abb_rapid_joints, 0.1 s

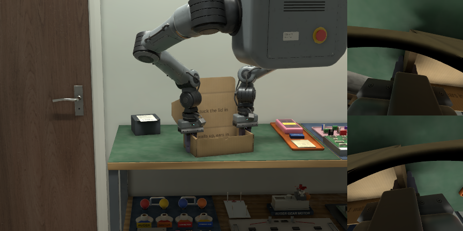R joints 68 18 -106 74 -63 -14 147, 470 -102 21, 0 0 -100, -1 -100 0, 13. L joints 70 22 -109 76 -59 -12 143, 473 139 15, 0 0 -100, -1 -100 0, 13. Torso joints 766. Base. Camera -1347 794 610, 93 -30 -23, -31 -95 0
T_ROB_R: MoveAbsJ [68.4,17.9,-105.9,74.5,-62.6,-14.1,146.7], vmax, fine, tool0;
T_ROB_R: g_MoveTo 13.2;
T_ROB_L: MoveAbsJ [69.9,22.0,-109.3,76.1,-59.4,-11.7,143.3], vmax, fine, tool0;
T_ROB_L: g_MoveTo 13.1;
Set_torso [765.6];
Set_base [0.0,0.0,0.0];

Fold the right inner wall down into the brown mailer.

T_ROB_R: MoveAbsJ [68.7,18.2,-105.5,74.9,-63.1,-13.9,146.9], vmax, fine, tool0;
T_ROB_R: g_MoveTo 7.5;
T_ROB_L: MoveAbsJ [70.2,22.2,-109.0,76.6,-59.9,-11.7,143.5], vmax, fine, tool0;
T_ROB_L: g_MoveTo 5.5;
Set_base [-0.2,0.0,0.0];
